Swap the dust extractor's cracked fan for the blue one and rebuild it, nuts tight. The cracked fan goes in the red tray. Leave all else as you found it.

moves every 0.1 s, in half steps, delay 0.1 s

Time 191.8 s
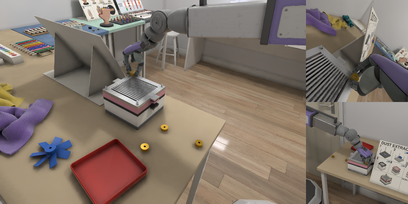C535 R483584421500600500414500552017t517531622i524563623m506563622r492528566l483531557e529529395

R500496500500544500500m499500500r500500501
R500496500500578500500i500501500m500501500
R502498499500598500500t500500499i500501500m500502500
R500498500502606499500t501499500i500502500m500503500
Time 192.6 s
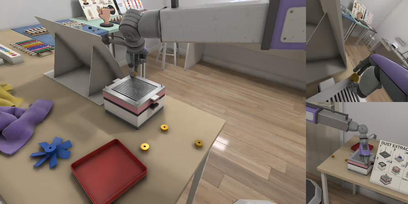C535 R483584421499600499511501599030t516525622i524570623m505570623r492529571l483530560e509529382

Rr500502505l500502507
R503498501499500498500r500501503l500501504
Rr500501502
Rl500500502
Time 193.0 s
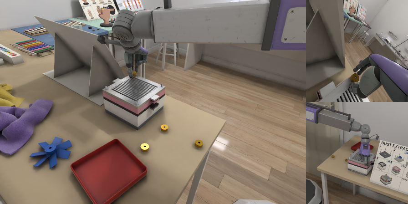C535 R483584421500600500517500598031t515524622i524570623m506570623r491531578l482532569e504529382

Rt500501500i500499500l500500503
Rt500505500i500496500m501496500
Ri500495500
Rt499505500i500495500m500496500
Rt499500500i500495500m500496500
Ri500495500m500496501
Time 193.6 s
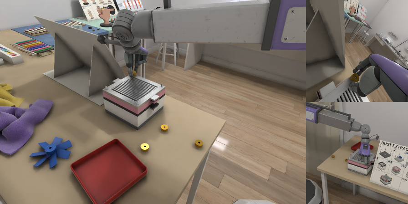C535 R483584421500600500517500598023t515528622i524566623m507566623r491531579l482532570e504529382

Ri500495499m500496500
Rt500501500i499500500m499500500
Rt501509497i499498499m500497498r500500498l500500499
Rt502517495i498494499m500494497r500499496l501500497
R504498500500498500500t502522492i498489498m500490496l502499496
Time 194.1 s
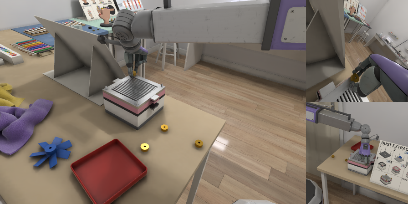C535 R483584421500600500517500598021t515528622i524563623m506564623r491531579l482532570e504529382

R503498501500464500500r500499496l502499496
R503498501498422501500i499488497m499489496r500499496l501499496
R504498500498396501500i499490497r500499496l501499496
R504498500499390503500t501521492r500499496l501499496
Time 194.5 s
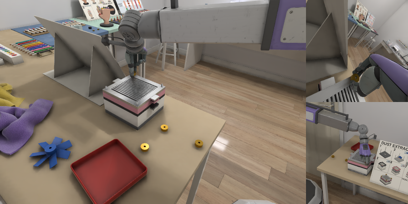C535 R483584421501600499490501600017t516530622i523561623m506562622r491530574l483531565e511529383

R504498500499392503500r500499496l501500496
R505498501501396502500
R504496502502426503500t500520493i498489497r500499496l500500498
R504496502500464504500
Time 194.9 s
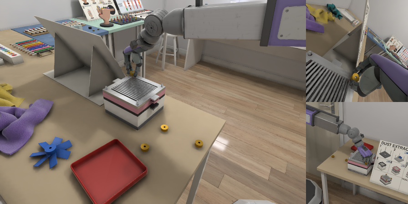C535 R483584421502600500423501564017t516530621i524562623m506563623r492529570l484530560e527529392

Rm500490496r500500496l500501498
Rr500500496
Rt499519493m500491496
R501496502500502500500t500509497i499495499m500495498r500500499l500500501
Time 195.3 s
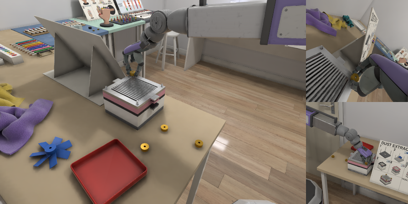C535 R483584421500600500414500551017t516530622i524562623m506562623r492529567l483531557e529529395

R501496502500506500500t501500500i500501500m499500500r500500502
R503496501500532500500t500499500m500501500
R503496501500570500500i500501500l500499501
R503498501500594500500t500500499i500501500m500501500
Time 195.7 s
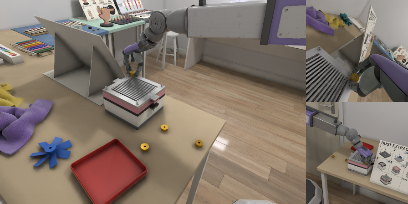C535 R483584421500600500420500560020t517528622i524563623m506564623r492529568l483531558e528529393

R500498500500604500500t500499500i500501500m500501500
R500498500502608499500t500495500i500505500m499505500r500500501l500500502
R500498500502608499500t499496500i500506500m500506500r500501503l500501505
R500496500503584498500t499497500i500505500r500500505
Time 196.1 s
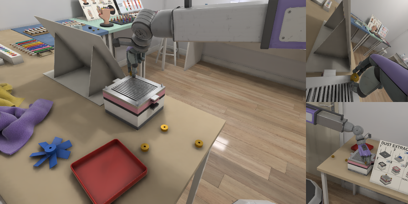C535 R483584421500600499480501598024t516527622i524566623m506566623r492528568l483530558e515529383

R501496502503542498500t499500500r500501503l500501508
R502498499501512497500r500501503l500501505
Rr500501503l499501505
Rr500501503l499502504
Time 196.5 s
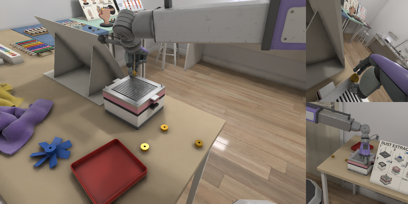C535 R483584421500600500517500598031t515524622i524571623m506571623r492530574l483531566e505529382

Rt500503500i500497500m500496500r499501503l500501504
Rt500505500i500495500m500495500
Rm500495500
Rt500504500i500495500m500495500
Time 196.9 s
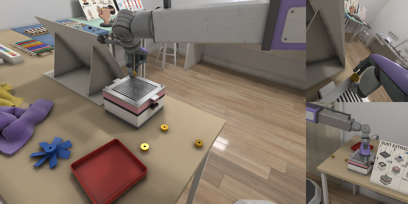C535 R483584421501600500517500598026t515527622i524568623m506568623r491531578l482532570e504529382

Rt500504500i500495500m500495500
Rt500499500i500495500m500497500
R503498501i499497500m500500499
Rt500508497i499497499m500495498r500500499l501500500
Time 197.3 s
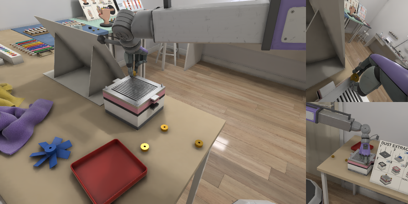C535 R483584421501600500517500598020t515528622i524563623m506564624r491531578l482532570e504529382

Rt501517495i498494499m500492497r501499496l501499497
Rt501513497m500493498l502499496
R503498501500476500500t501513496i499493498m500492497r500499496
R503498501498434501500t501514496i499492498r500499496l502500496
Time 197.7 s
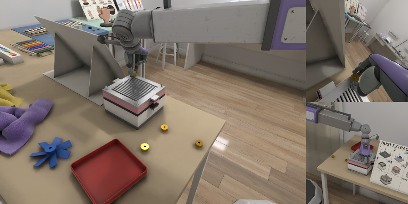C535 R483584421501600500511500599018t515530622i523562623m506563623r492530575l483531566e506529382

R503498501498402501500t501514495r500499496l501499496
R503498501499392503500t501516494i499492498m500491496r500499496l501499496
R503498501499392503500t501518493i498490498m500490496r500499496l501499496
R503498501499396503500t501520492i498489497r500499496
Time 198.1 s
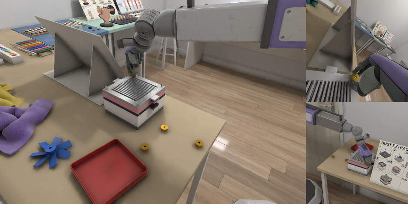C535 R483584421501600499449501586017t516531622i524562623m506563623r492529571l484530562e519529385

R503496501500414504500m499489496r500499496l500500498
R503496501500452504500t501519493r500499496l500501498
Rr500500496
Rt500518493i498490497m500491496l500501499
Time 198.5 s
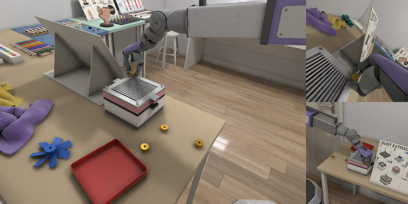C535 R483584421500600500414500551017t516531622i524562623m506562623r492528567l483530558e529529395

Rt499514495i499493498m500493497r500500497l500501499
Rt500508497i499496499m500496498r500500499
R503496501500504500500t500501500i500499500m500499500r500500501l500500501
R503494501500522500500t500499500i499500500m499500500
R502496499500558500500i499500500m500501500
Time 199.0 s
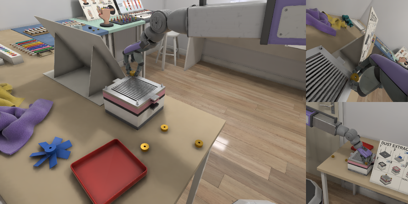C535 R483584421500600500415500552018t516530622i524563623m506563623r492528565l483531557e529529395

R502498499500588500500i500501500
R500498500502602499500t500499500m500501500
R501498502502606499500t500496500i500503500m500504500
R501498502502608499500t500495500i500505500m500507500r500500503l500499504
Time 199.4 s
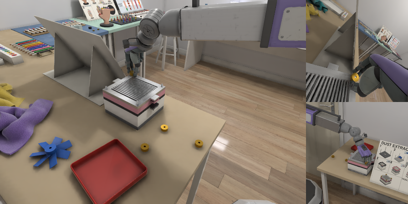C535 R483584421500600499455501590022t516528622i524565623m505565623r492528567l483531558e521529386

R501498502502596499500t500496500m501505500r499501506l500500504
R500498500503554498500t500499500i500503500l500501509
R502498499501518497500l500501506
Rr500501503
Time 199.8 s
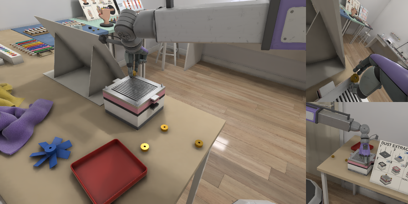C535 R483584421499600500516500599031t516524622i524570623m506570623r492529572l483531562e505529382

Rt499500500r500501503l500501502
Rt499503500i500497500m500497500r500502504l500501505
Rt499505500i500494500m500494500
Rt500505500
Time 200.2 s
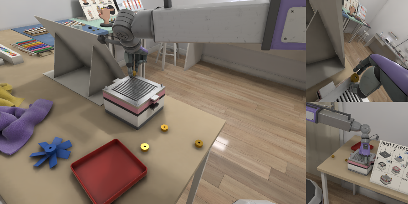C535 R483584421500600500518500598030t515525622i524570623m506570623r491530576l482532567e504529382

Rt500505500i500494500m500494500
Rt500499500i500494499m500494500
Rt500499500m500494500
Rt501507498i499497499m500497498r500500499
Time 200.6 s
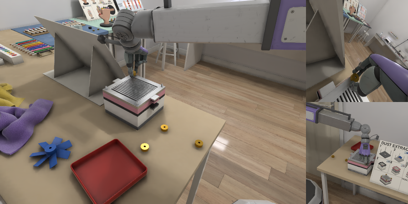C535 R483584421500600500518500598021t515528622i524563623m506563624r491531579l482532570e504529382

Rt502517495i498495499m500495497r500499496l501500498
Rt503524491i498491498m499491495l501499496
Rr500499496
R503498501500486500500i498488497m499489495r500499496l501499496
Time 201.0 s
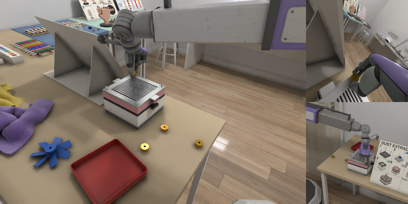C535 R483584421500600500518500598017t514530622i524562623m506562623r492531576l483531567e504529382

R503498501500446500500t503521492i498489497r500499496l501500496
R503498501498410501500r500499496l501500496
R502498499498394501500m500490496r500499496l501500496
R503498501499392503500i498488497r500499496l501500496
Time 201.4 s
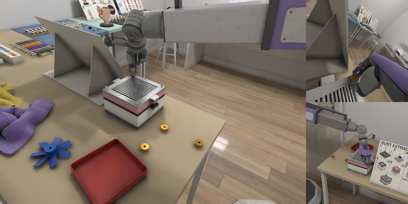C535 R483584421501600499482501598017t515530622i524563623m505561622r492530572l483531563e513529383

R503496501499394503500
R503496501499406503500r500499496l500500498
R501496502500440504500
Rt500520493r500500496l500500499
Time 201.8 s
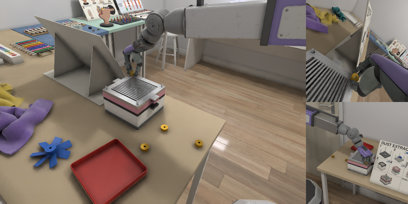C535 R483584421501600500420501559017t516530621i524563623m505561623r492529568l484531558e528529393

hold
hold
R502496499500502500500t500511497i499494499m500496499r500500499
R502494499500512500500t501500500i500501500m500501500r500500501
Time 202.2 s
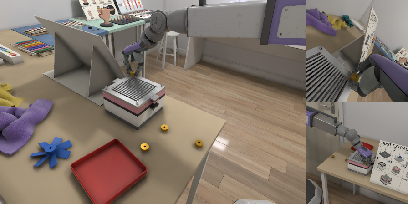C535 R483584421500600500414500552017t515530622i524562623m506561622r492528566l483531557e529529395

R503496501500546500500
R503496501500582500500t501500499i500501500
R502498499500600500500t501500499i500501500m500500499
R502498499502606499500t501499499i500501500m500501499
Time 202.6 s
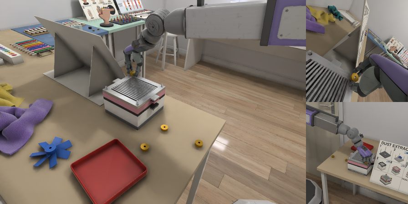C535 R483583421500600499434501575021t515528622i524564623m506563623r492528567l484531557e525529390

R502498499502608499500t500496500i500506500m500504499l500500501
R500498500502604499500i500509500m500508500r500500503l499500505
R500498500502570499500i500506500m500506501r500500505l500499507
Rt499499500i500502499r499502508l499501509
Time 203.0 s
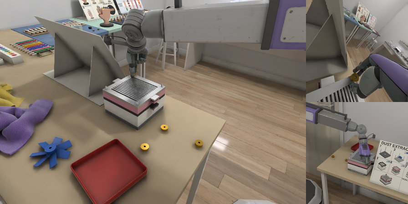C535 R483584421499600499505501600028t516525622i524569624m506568622r492528568l483531558e508529382

R503498501501506497500i500499499m501500500r499502505l500501505
R503498501r499502505l500501503
Rl500501502
Rt500501500i500499500m500499500r500501502l500501505
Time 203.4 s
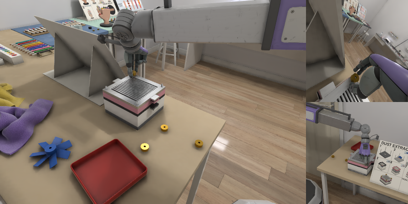C535 R483584421500600500518500598032t515524622i524571623m506570623r491530576l483531566e504529382

Rt500504500i500496500m500496500
hold
Rt500504500i500496500m500495500
Rt500503500i500496500m500496500
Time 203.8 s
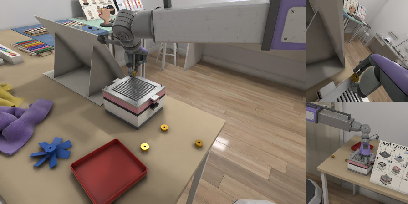C535 R483584421500600500518500598025t515528622i524567623m506567623r491532578l482532570e504529382

Rt500503500i500496500m500496500
Rt500499500i500495500m499500500
Ri500495499
Ri500495499
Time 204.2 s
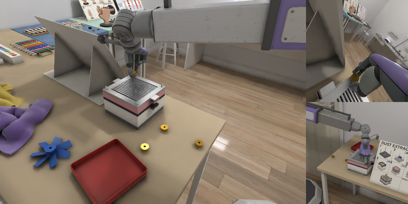C535 R483584421500600500518500598021t515528622i524563623m506565623r491532579l482532570e504529382

Rt500506499i499498500m500496499
Rt501511497i499497499m500494498r500499496l501500497
Ri499496499l501499496
R503498501500494500500t501511497i499494499m500494498r500499496l502499496
R503498501500460500500t501512496i499493498m500493497r500499496l501499496
R503498501498418501500t501513496r500499496l501499496
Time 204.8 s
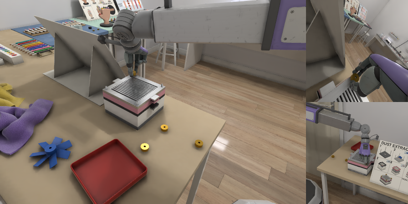C535 R483584421500600500512500599018t516530621i524562623m506563622r491531575l483531566e505529382

R504498500498396501500t500515495i499493498r500499496l501499496
R504498500501390502500t500516494i499492498m500492497r500499496l501500496
R503496501501392502500t500518494i498490498m500491497r500499496
R503496501499400503500t500518493i498489497r500499496l500500498
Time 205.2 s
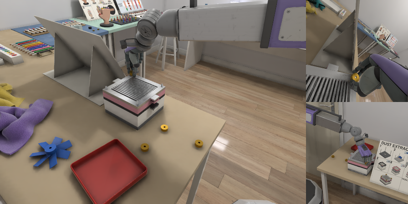C535 R483584421501600500442501581017t516531621i524562623m506563622r491529571l484530560e521529386

R503496501499428503500m500490496r500499496l500500498
R502496503500468504500r500500496
R502496503499492503500r500500496l500501499
R503496501
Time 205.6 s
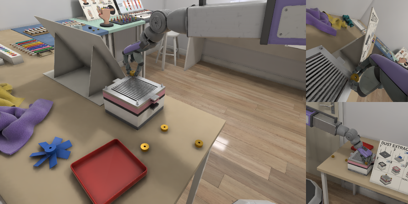C535 R483584421500600501414500551017t517530621i524561622m506562622r492529567l483530558e529529395

Rt499517494i499492498m499492497r500500497l500501500
R503496501500502500500t500508498i499496499m500496499r500500499
R503494501500508500500t500499500i499500500m501500500r500500501l500499501
R503496501498536501500i499500500m501500500l500499500
R503496501500572500500t500499500i500501500m500500499l500499500
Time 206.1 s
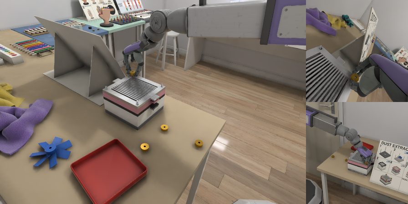C535 R483583421500600500415500553019t517529622i524562623m506563623r492529566l483531557e529529395

R503498501500596500500m499500500
R502498499502606499500t500498500i500501500m499501500
R500498500502608499500t500496500i500503500m500504500
R500498500502606499500i500503499m500504499
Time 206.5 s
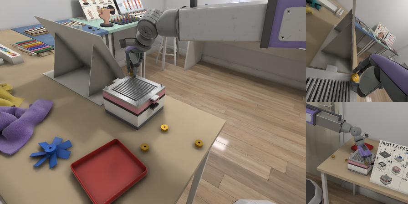C535 R483584421500600499463501593022t516528622i524565623m506565623r492529567l483530557e519529385

R500498500502580499500t500498500i500504500m500504500r500500503l500500502
R500496500502540499500t499500500r500500504l500500505
R502496499501510497500t499500500i500502500r500502508l500501510
R503498501i500501500m500501500r500502508l500502510
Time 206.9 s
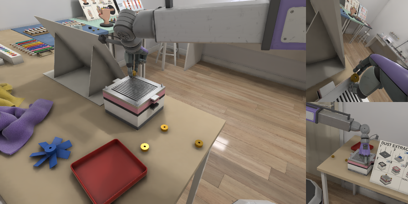C535 R483583421499600500518500598030t516525622i524569623m506569623r492529570l483530560e505529382

Rm500499500r499502507l499502508
Rt499504500i500497500m500496500l499502505
Rm500495500
Rt500504500i500497500m500495500
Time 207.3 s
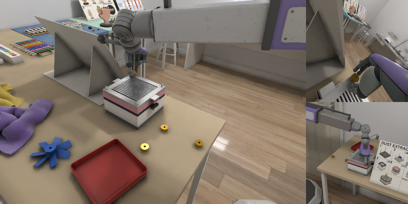C535 R483584421500600500517500598029t515525622i524569623m506569623r491531578l482532569e504529382

Rt500504500i500497500m500495500
Ri500497500m500495500
Rt500499500i500496500m500500499
Rm500500499
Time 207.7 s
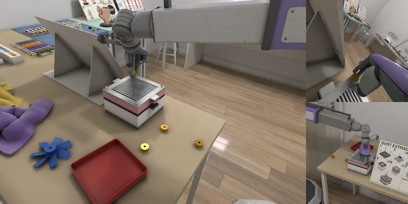C535 R483583421500600500517500598021t515529622i524565623m506564624r491531579l482532570e504529382

Ri500496500
Rt500501500i499500500
Rt501509498i499497500m500496499r500500498l501500499
Rt501513497i499495499m500494498r501499496l501499496
Rt501510497i499496499m500495498l502499496
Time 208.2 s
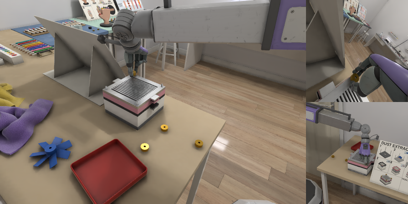C535 R483584421500600500517500598019t515529622i524563623m506564623r491531578l482532569e504529382

R503498501500472500500t501511497i499495499m500494498r500499496l502499496
R503498501498428501500t501512496i499494499m500493498r500499496l502500496
R503498501498400501500t501513495i499493498m500493497r500499496l501499496
R503498501499392503500t501516495i499492498m499492497r500499496l501499496
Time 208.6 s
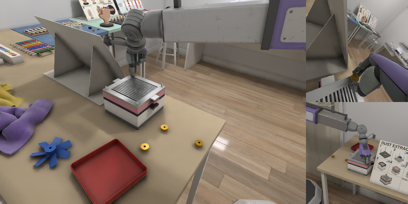C535 R483584421501600499474501597018t516530622i524562623m506563623r492529573l484531563e515529384

R503498501499392503500t500517494m499491497r500499496l500499496
R503496501499396503500t500519493i498491497m499490496r500499496
R503496501502418503500i498490497m500490496r500499496l500500498
R503496501500456504500r500499496l500501498
